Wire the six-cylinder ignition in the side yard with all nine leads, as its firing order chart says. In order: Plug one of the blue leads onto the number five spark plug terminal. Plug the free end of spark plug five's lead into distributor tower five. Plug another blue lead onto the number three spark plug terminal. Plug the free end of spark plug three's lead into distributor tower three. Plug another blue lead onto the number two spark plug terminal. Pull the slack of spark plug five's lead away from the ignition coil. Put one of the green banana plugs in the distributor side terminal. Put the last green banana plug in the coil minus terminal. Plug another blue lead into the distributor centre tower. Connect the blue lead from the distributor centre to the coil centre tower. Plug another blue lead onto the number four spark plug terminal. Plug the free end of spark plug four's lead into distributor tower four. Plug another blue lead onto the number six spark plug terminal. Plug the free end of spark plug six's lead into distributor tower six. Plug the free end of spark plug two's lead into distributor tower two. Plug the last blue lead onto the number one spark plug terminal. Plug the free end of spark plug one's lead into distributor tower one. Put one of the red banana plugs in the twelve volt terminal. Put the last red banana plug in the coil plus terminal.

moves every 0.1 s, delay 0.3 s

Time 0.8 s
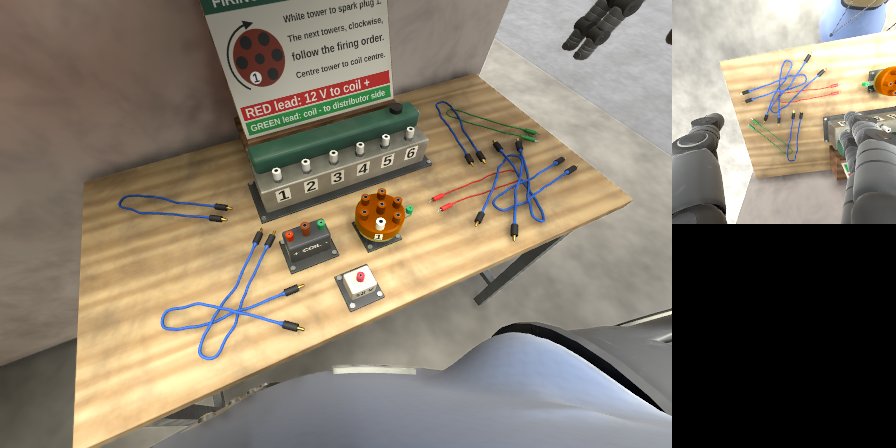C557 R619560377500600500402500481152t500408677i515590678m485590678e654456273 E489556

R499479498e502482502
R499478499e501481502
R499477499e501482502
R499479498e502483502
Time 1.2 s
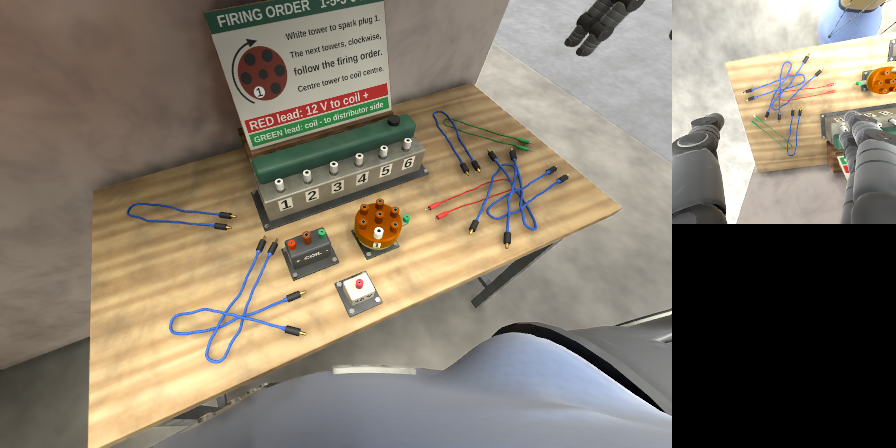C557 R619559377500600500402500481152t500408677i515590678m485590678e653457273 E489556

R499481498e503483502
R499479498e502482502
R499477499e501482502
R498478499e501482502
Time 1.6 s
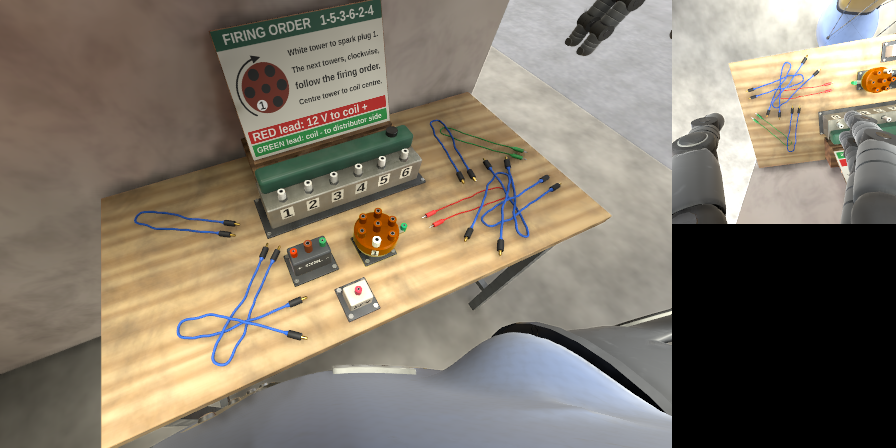C557 R619559377500600500402500481152t500408677i515590678m485590678e653457273 E489556

R498479498e502483502
R499480498e502483502
R499480498e502483502
R499478499e502482502
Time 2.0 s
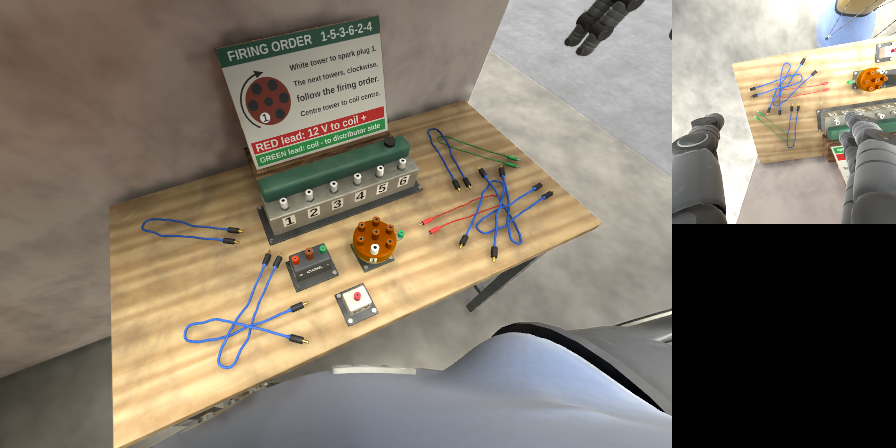C557 R619559377500600500402500481152t500408677i515590678m485590678e653457272 E489556

R499476499e501481502
R499478498e502482502
R498479498e502483502
R499479498e502483502
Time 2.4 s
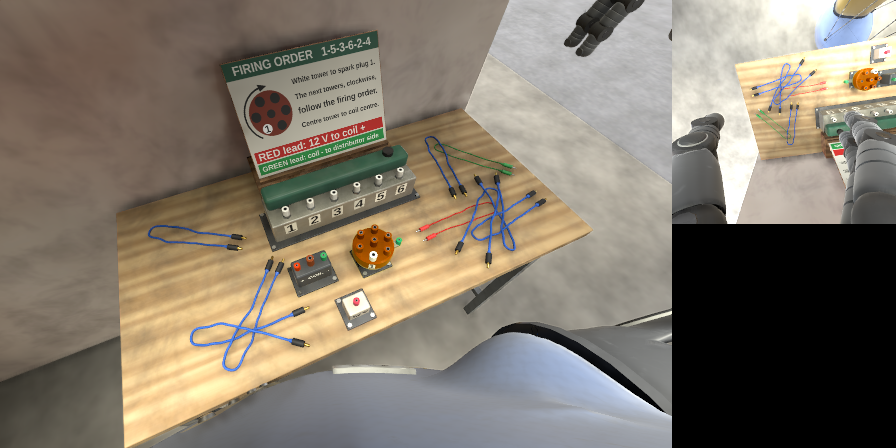C557 R619559377500600500402500481152t500408677i515590678m485590678e653457272 E489556

R499479498e502482502
R499477498e501481502
R499477499e501481502
R498479499e502483502
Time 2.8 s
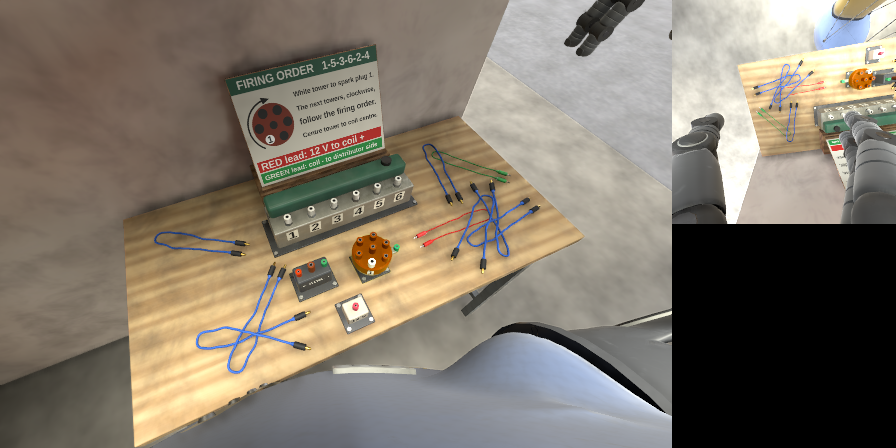C557 R619559377500600500402500481152t500408677i515590678m485590678e653456272 E489556

R498480498e502483502
R499478498e502482502
R499478498e502482502
R499479498e502482502
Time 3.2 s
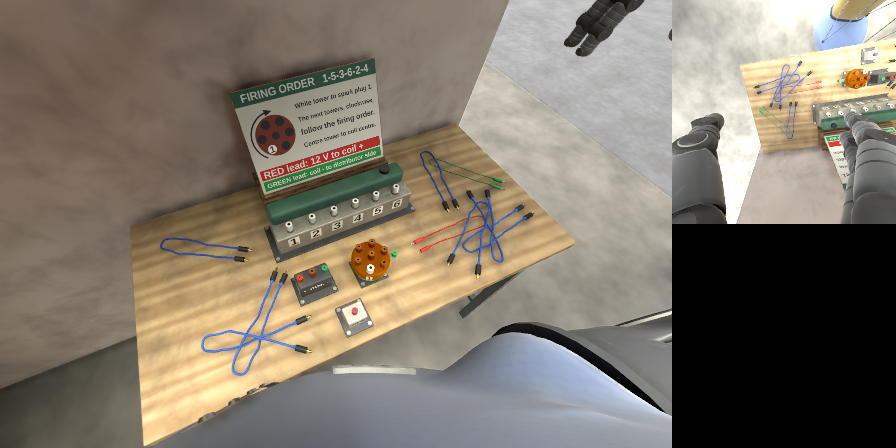C557 R619559377500600500402500481152t500408677i515590678m485590678e653456272 E489556

R499480498e502483502
R498481499e503484503
R498485499e504486504
R499489498e503491503
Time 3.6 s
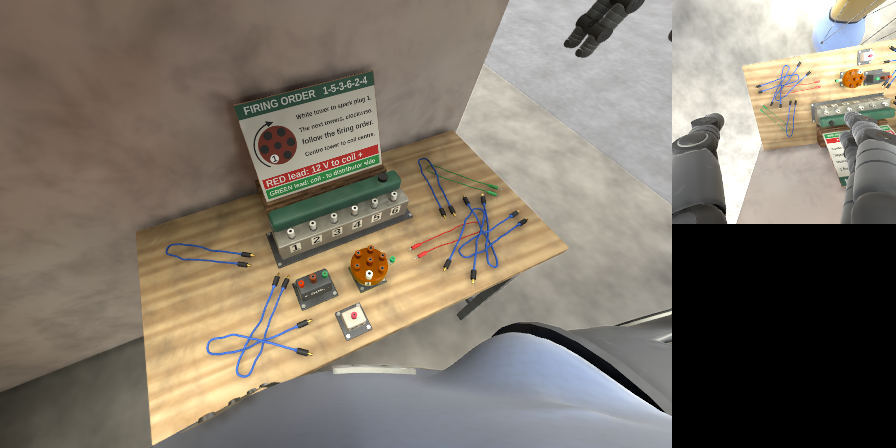C557 R619560377500600500402500481152t500408677i515590678m485590678e653457272 E489556

R499493498e502497501
hold
hold
hold
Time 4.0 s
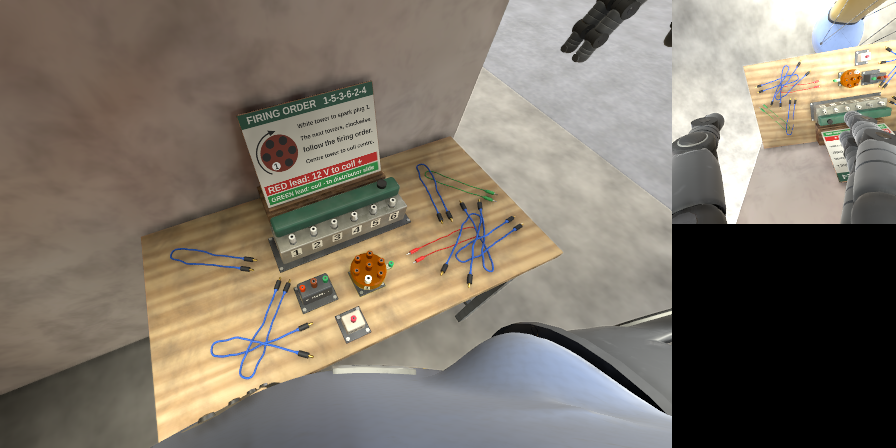C557 R619561377500600500402500481152t500408677i515590678m485590678e654457273 E489556

hold
B496498504
B487495513
B476490523
B467486533
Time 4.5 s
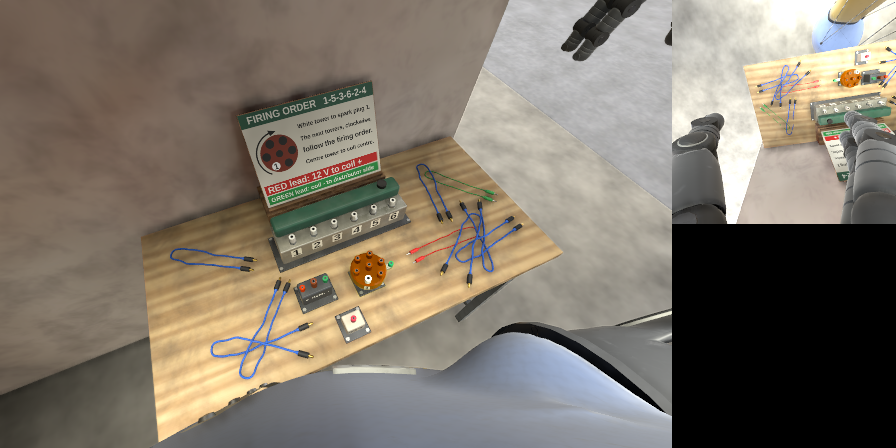C557 R619561377500600500402500481152t500408677i515590678m485590678e654457272 E489556

B458482541
B451479548
B446476554
B443474557
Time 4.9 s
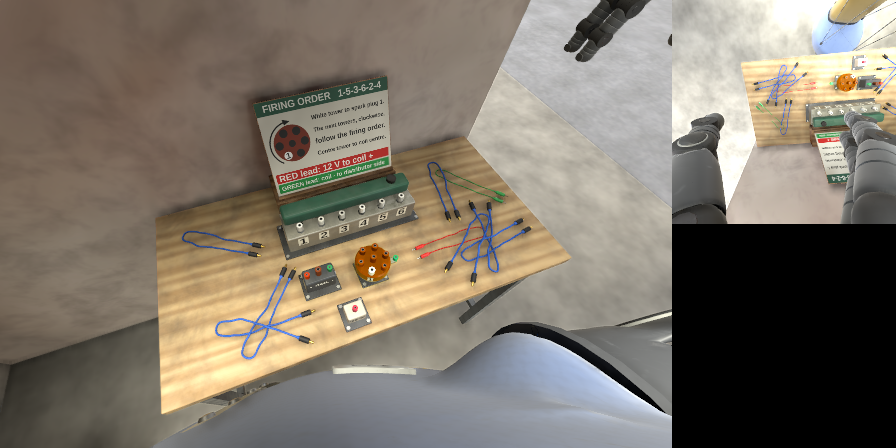C557 R620561376500600500402500481152t500408677i515590678m485590678e655457270 E489556

B442474558
B442474558
B444475555
B449477550
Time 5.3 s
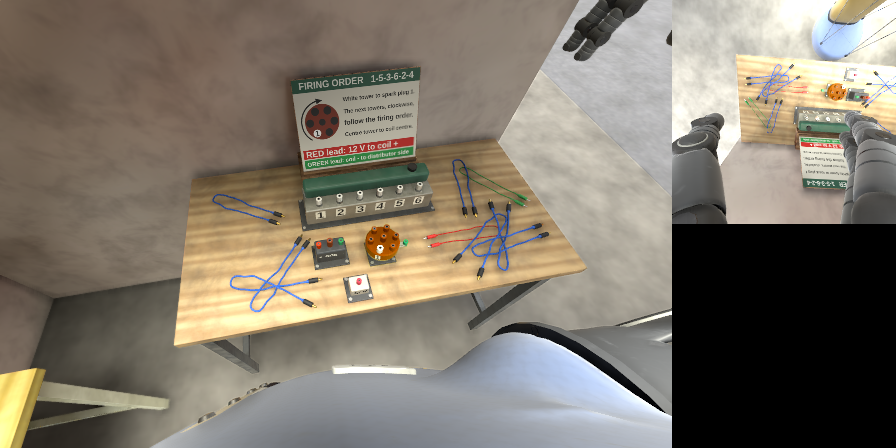C557 R619561377500600500402500481152t500408677i515590678m485590678e653457273 E489556

B456481544
R498499500 B463484537
B472488527
B483493517
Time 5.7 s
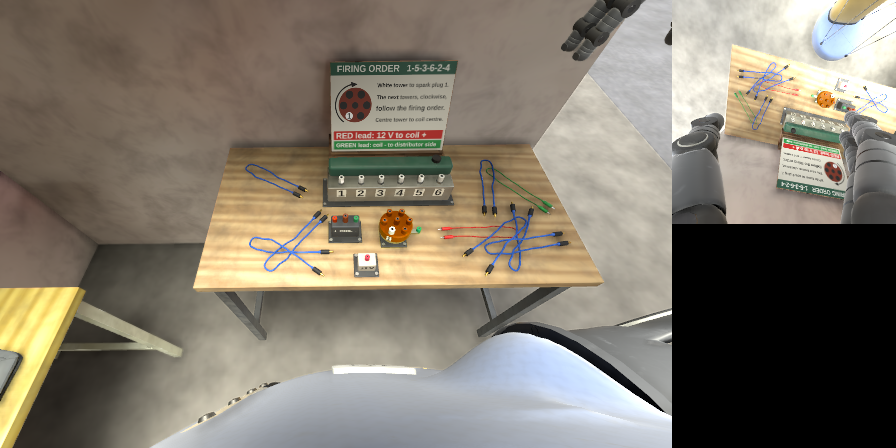C557 R619561378500600500402500481152t500408677i515590678m485590678e652456274 E489556

hold
hold
hold
hold
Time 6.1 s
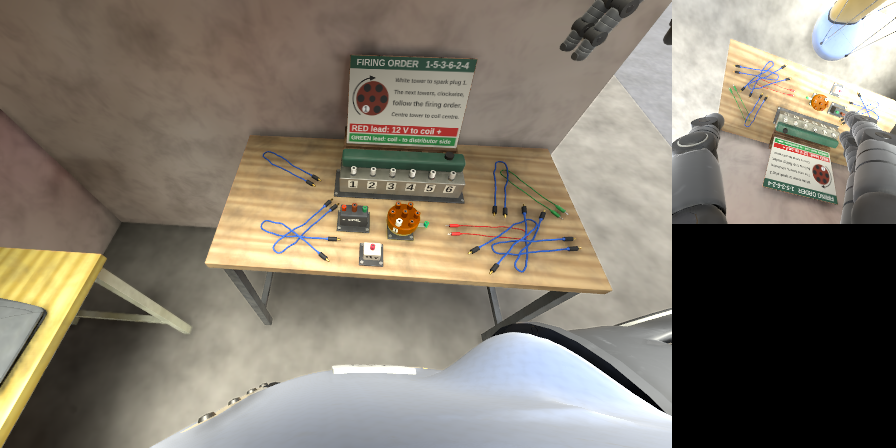C557 R619561378500600500402500481152t500408677i515590678m485590678e652456275 E489556

hold
hold
hold
hold
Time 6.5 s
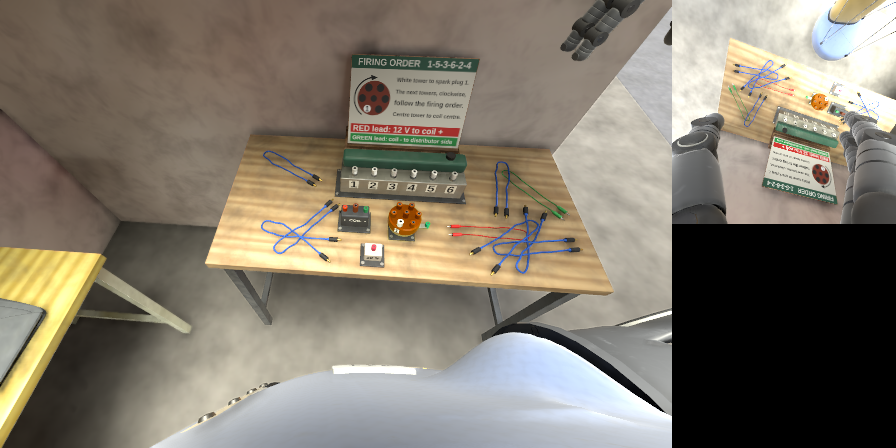C557 R619561377500600500402500481152t500408677i515590678m485590678e654457272 E489556

hold
R498499499 E498499
E481496
E452489
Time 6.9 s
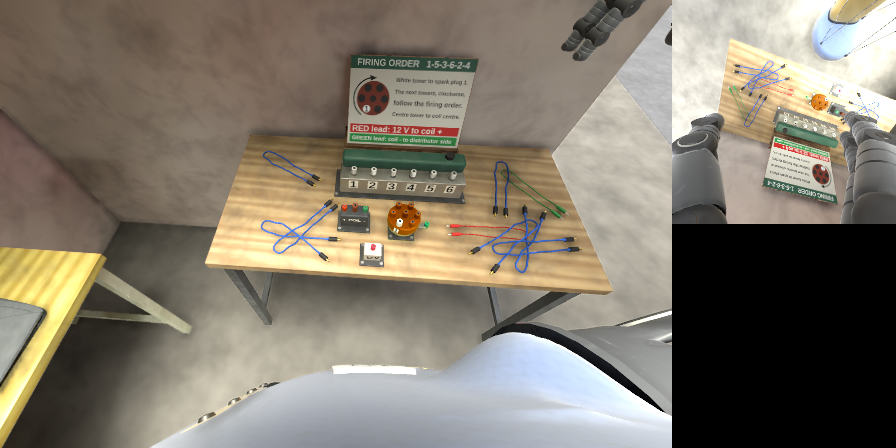C557 R619561377500600500402500481152t500408677i515590678m485590678e653457273 E489556

E423482
E408479
E414480
E441486
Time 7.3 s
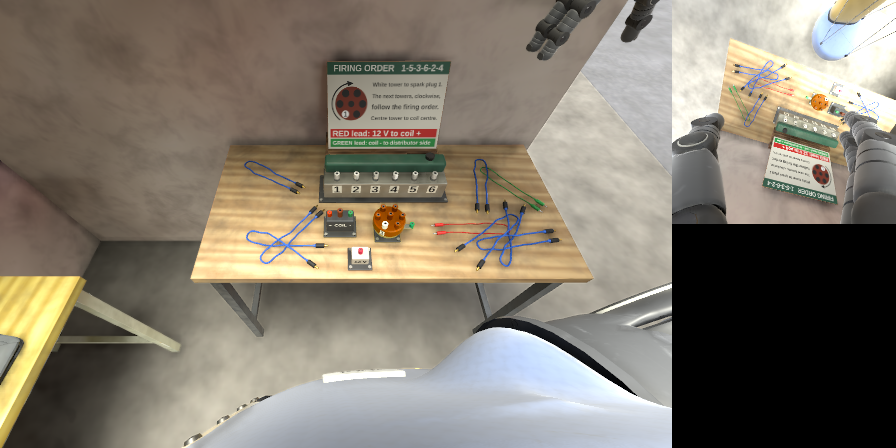C554 R585562399500600500408500461152t500408677i515590678m485590678e641458304 E477553

hold
hold
hold
hold
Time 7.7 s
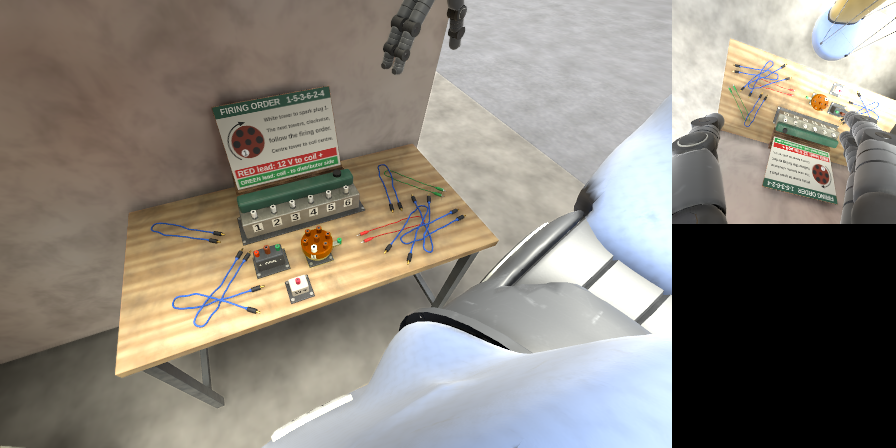C551 R541563414500600500421500439152t500408677i515590678m485590678e618459336 E462550

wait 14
R499499498
R499500499
R499500499501501501500
R498501499
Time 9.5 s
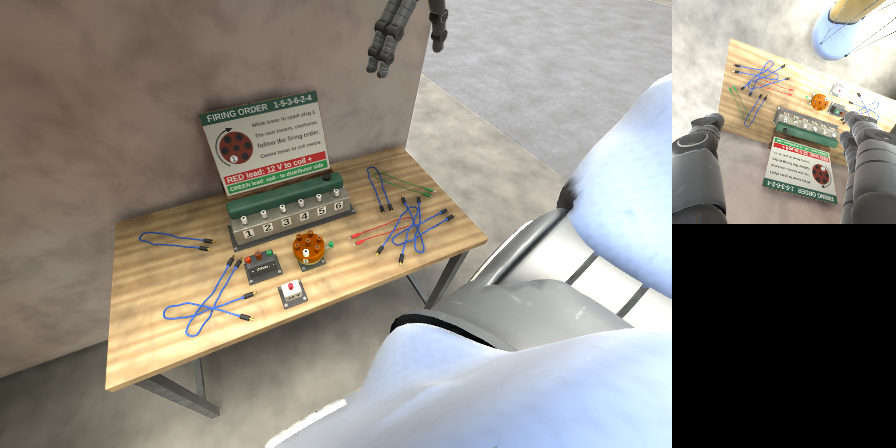C551 R538563414500600500421500438152t500408677i515590678m485590678e617459338 E462550

R499502499501501501500
R498502499e506510507
R498502499500501501500
R497503500501502502500
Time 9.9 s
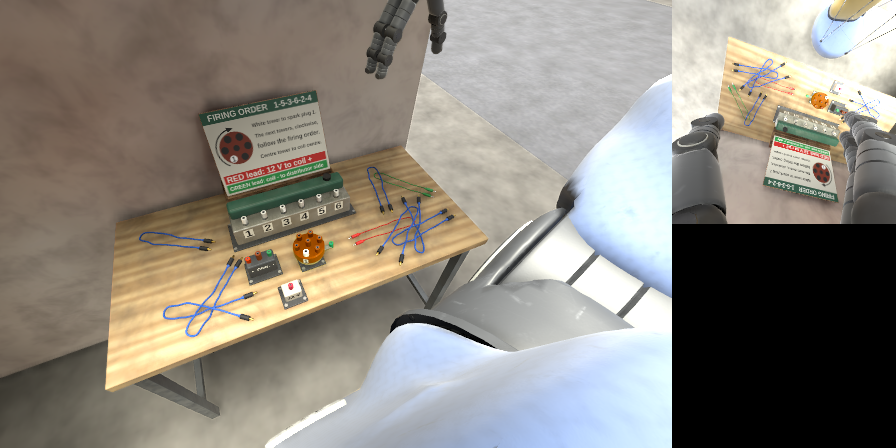C551 R538565415499600501420499439152t500408677i515590678m485590678e618460338 E462550

R497504500501502502500
R497504500501501502500e508513507
R496504500501502502500e509515508
R496505500501502502500e509515507
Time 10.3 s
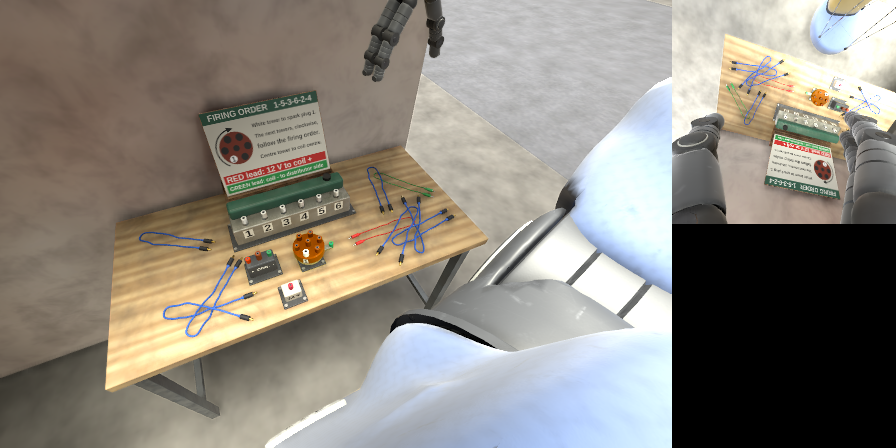C551 R537566416496600502419498441152t500408677i515590678m485590678e621464340 E462550

R495505500501502502500e509515507
R495506501502503503500e510517508
R495506501502503503500e511518508
R495506501501502503500e511519508
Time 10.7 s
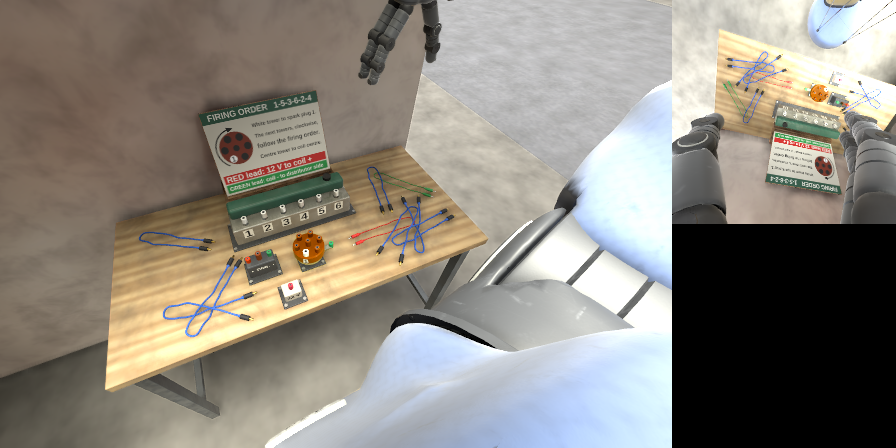C551 R535569417493600503418496444152t500408677i515590678m485590678e624469343 E462550

R494506501501503503500e510520508
R493507501502504504500e511521508
R493507501502503504500e512522508
R493507501501503504500e512523508
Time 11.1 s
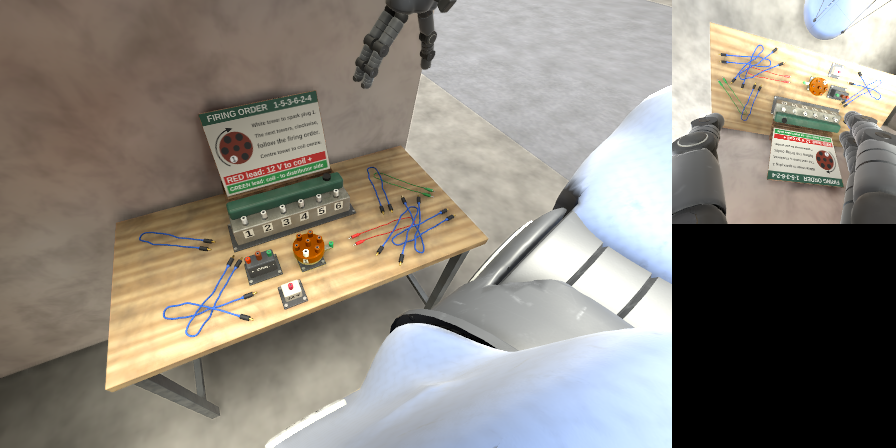C551 R532573419488599506415493448152t500408677i515590678m485590678e628476345 E462550

R493507502501504504500e511525509
R492507502502505505500e512526508
R491507501502505505500e513527507
R491506501502504505500e512529508
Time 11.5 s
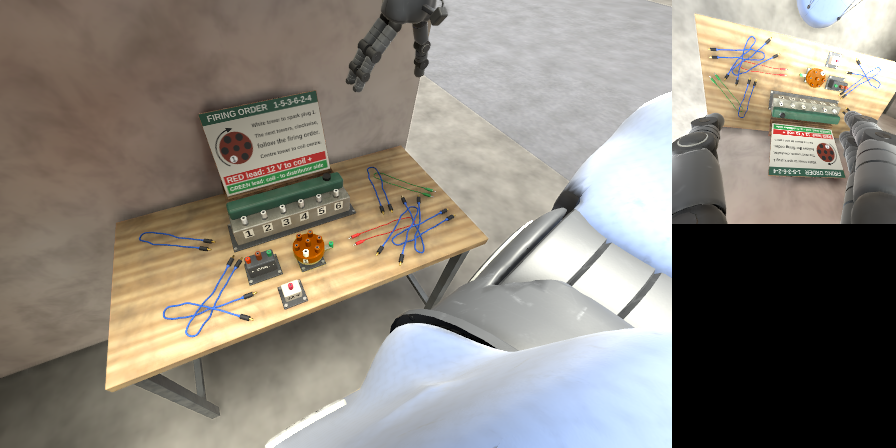C551 R529577420483598509413489453152t500408677i515590678m485590678e632485349 E462550

R490506502502504505500e513531508
R490507502501505506500e511531508
R490507502501506506500e511532508
R489506502502506506500e512534507
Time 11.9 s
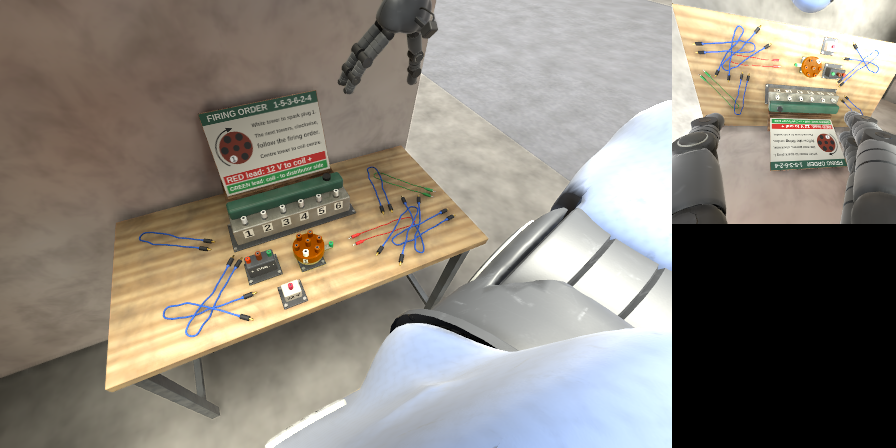C551 R525580422477596512411484458152t500408677i515590678m485590678e636495352 E462550

R488506501502506507500e511536507
R488505501501506507500e511537507
R489504502501506507500e509538507
R488505502501507507500e510540506
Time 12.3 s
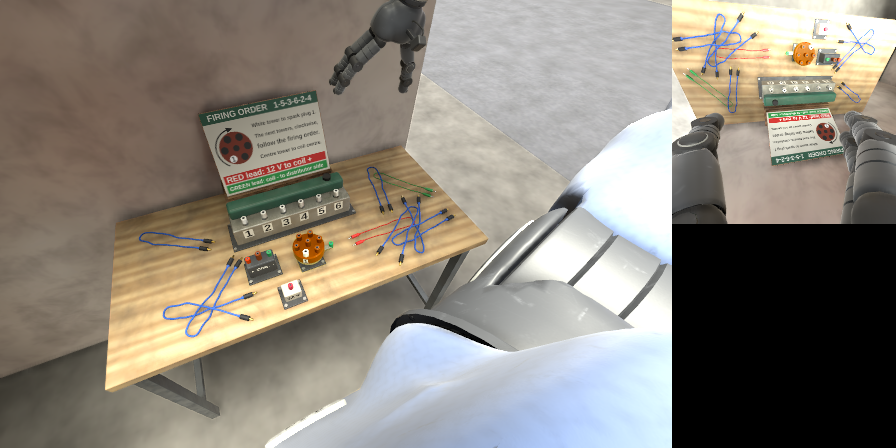C551 R520584424469594516409476466152t500408677i515590678m485590678e640508355 E462550

R488504502501507508500e509541505
R488503502501507508500e508542505
R488503502501508508500e507543505
R487503502500508509500e505545505
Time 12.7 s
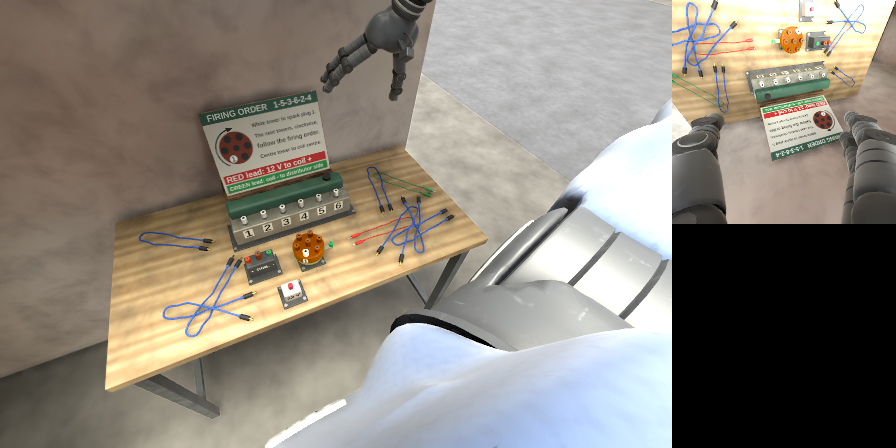C551 R515586426461590521409466475152t500408677i515590678m485590678e643521357 E462550

R487502502500508509500e506548504
R488502502500508509500e503549504
R488501503500508509500
R488500503500509510500
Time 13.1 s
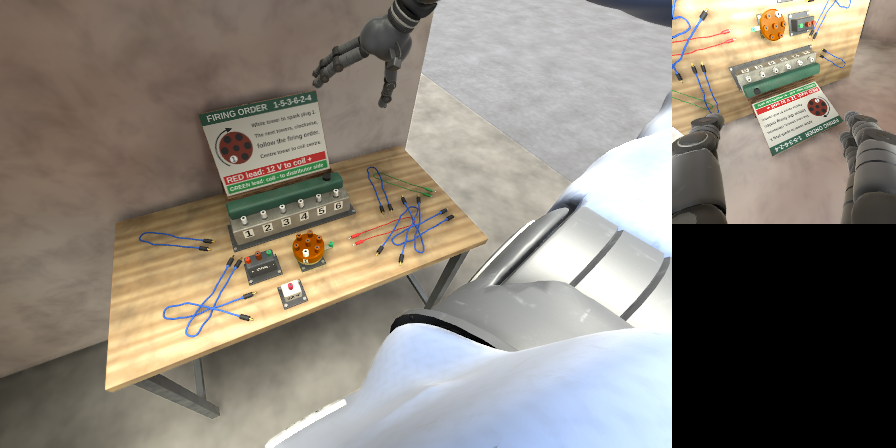C551 R509588428452584526412454486152t500408677i515590678m485590678e645537359 E462550

R488499502500509510500
R489499502499509510500
R489498502498509511500
R489499502498509511500
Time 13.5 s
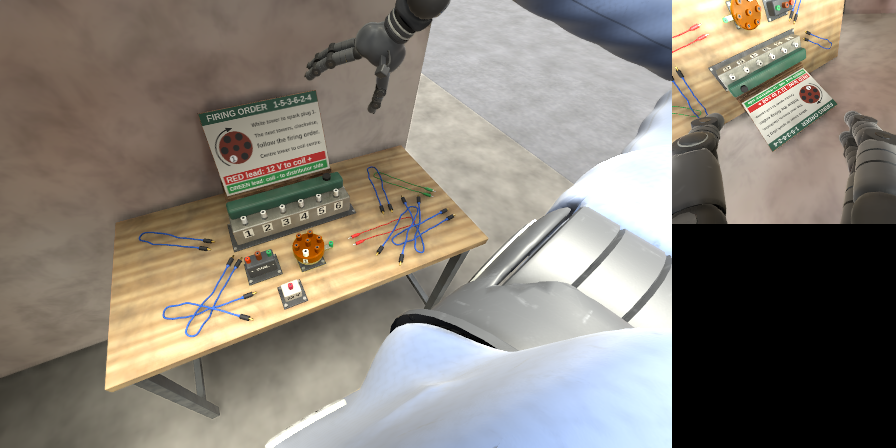C551 R504589430444576533420440499152t500408677i515590678m485590678e646553360 E462550

R490499503498510511500
R491497503498510511500
R491497502498510511500
R492496502498510512500e489551495
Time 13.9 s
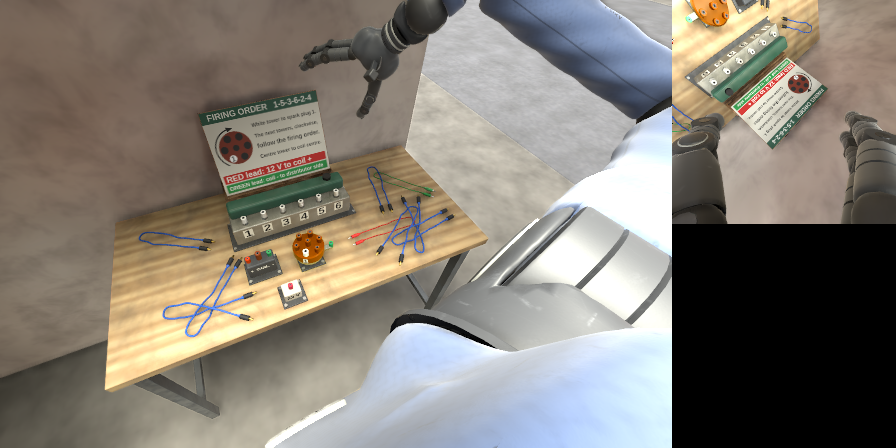C551 R499588432437567539432428513152t500408677i515590678m485590678e644572360 E462550

R494496502497511512500e487555494
R494497502497511512500e487551493
R495496502497510512500e488548491
R496496502496510512500e486546491
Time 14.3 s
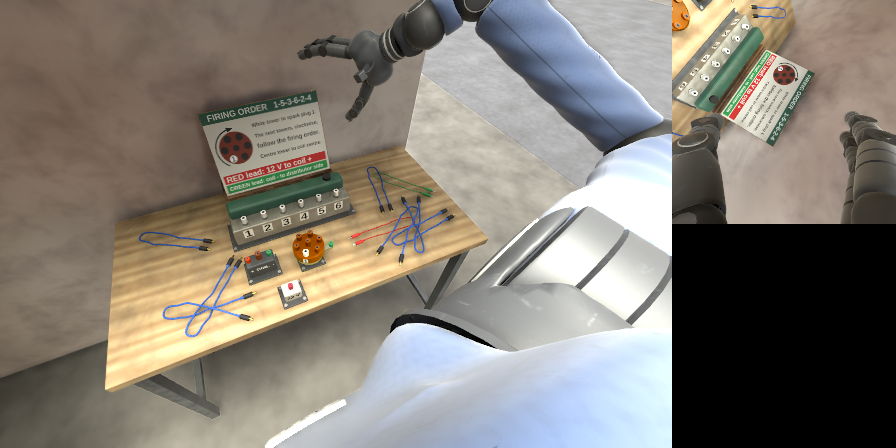C551 R497588434433558546447419524152t500408677i515590678m485590678e640591359 E462550

R497496503496511513500e484546490
R498497502496511513500e484546488
R499497501496510513500e482544488
R500496502495510513500e481543488
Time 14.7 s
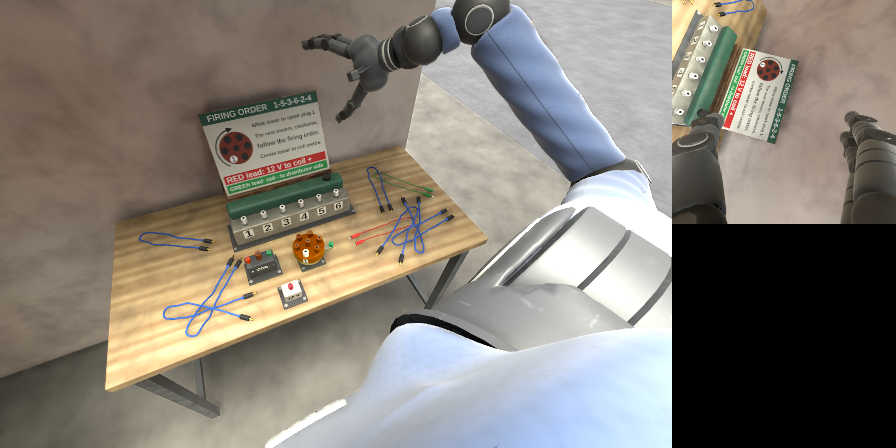C551 R495587436430547554471412538152t500408677i515590678m485590678e634609356 E462550

R500498502495511513500e480541487
R501498502495511513500e479540486
R503499501494510513500e478540485
R504499500494510513500e477539484
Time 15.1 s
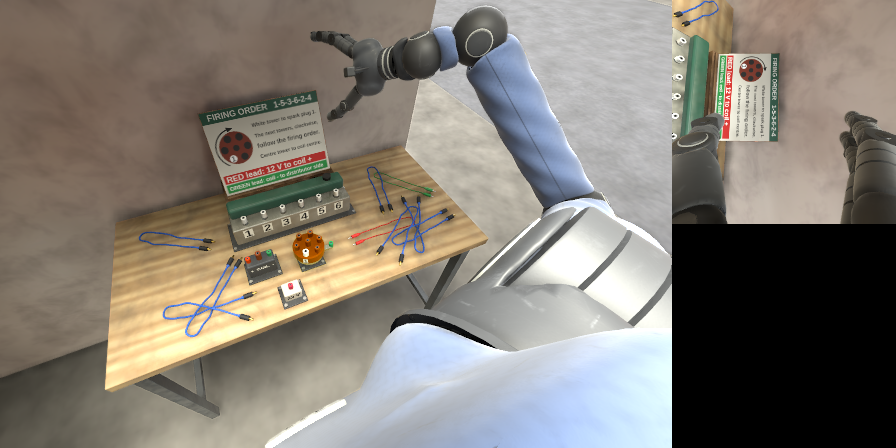C551 R495586438431537562496412548152t500408677i515590678m485590678e626626352 E462550

R504500500494511513500e476537484
R505501501494511513500e475536484
R505500502495510513500e474535483
R505498504498510511500e473533484
